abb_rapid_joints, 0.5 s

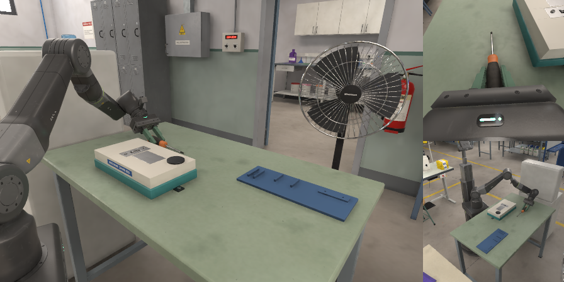R joints -53 63 58 -41 97 -44, 548 331 20, 23 -78 -59, -96 -29 0, 32. Torso joints 319. Base. Camera 200 -625 371, 50 80 -33, 85 -53 1
MoveAbsJ [-53.3,62.5,58.2,-40.7,96.8,-44.0], vmax, fine, tool0;
g_MoveTo 32.4;
Set_torso [318.8];
Set_base [0.0,0.0,0.0];

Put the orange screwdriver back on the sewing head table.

MoveAbsJ [-53.3,62.5,58.4,-40.6,96.6,-43.9], vmax, fine, tool0;
g_MoveTo 55.4;
